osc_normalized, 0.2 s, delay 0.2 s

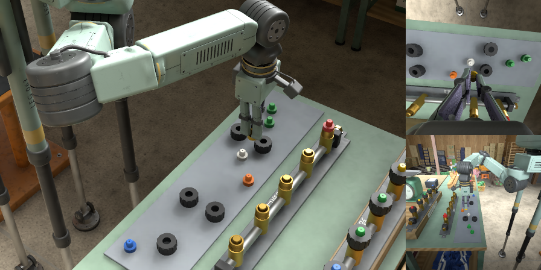R 554 59 96, -1 0 -100, -8 100 0, 10. Camera 985 -719 916, -42 59 -69, 82 58 0

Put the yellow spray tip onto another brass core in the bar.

[0.267, 0.032, 0.077, 0.000, 0.000, 0.000, 0.88]
